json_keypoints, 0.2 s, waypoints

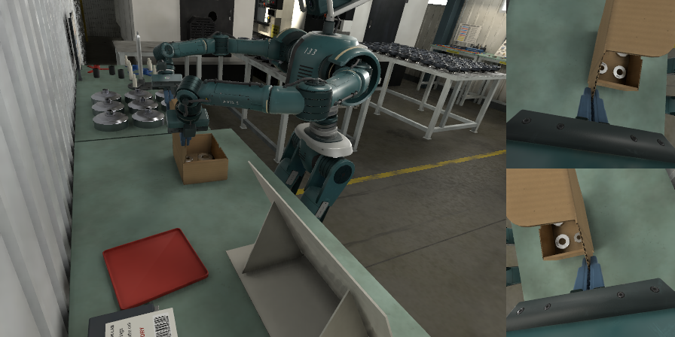R 568 -144 1034, -1 49 -87, 100 1 -1, 2. L 565 166 1035, 0 -48 -88, -100 -1 1, 2. Base. Camera 710 1050 1454, -34 -80 -49, -93 34 9
{"right": {"points": [569.7, -202.1, 1138.5, 557.0, -143.7, 1033.8, 579.1, -143.5, 1033.6]}, "left": {"points": [564.7, 223.9, 1140.3, 553.5, 165.9, 1035.2, 575.6, 166.2, 1035.1]}, "base": [0.0, 0.0, 0.000]}

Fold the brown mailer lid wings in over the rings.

{"right": {"points": [568.7, -202.2, 1138.3, 557.4, -143.7, 1033.7, 577.4, -143.6, 1033.5]}, "left": {"points": [563.8, 224.1, 1139.3, 553.7, 165.9, 1034.3, 574.1, 166.4, 1034.0]}, "base": [0.0, 0.1, 0.000]}
